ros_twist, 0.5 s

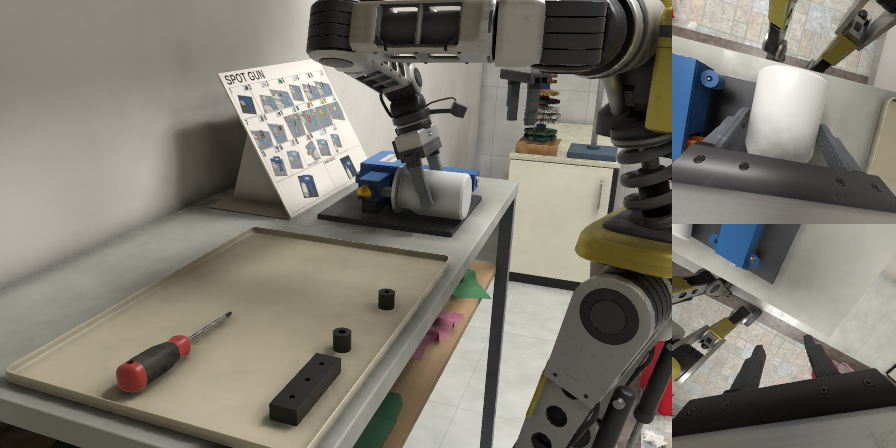R 329 -229 170, 0 0 -100, 88 -48 0, 54. L 345 50 61, -33 -10 -94, -33 94 1, 93. Base. Camera -328 1050 391, 64 -70 -31, -74 -68 1

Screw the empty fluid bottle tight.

right_twist: {linear: {x: 0.000, y: 0.000, z: 0.000}, angular: {x: 0.00, y: 0.00, z: 0.00}}
right_gripper: {position: 0.054}
left_twist: {linear: {x: 0.000, y: 0.000, z: 0.000}, angular: {x: -1.22, y: -0.43, z: -0.02}}
left_gripper: {position: 0.080}
cmd_vel: {linear: {x: 0.000, y: 0.000}, angular: {z: 0.000}}
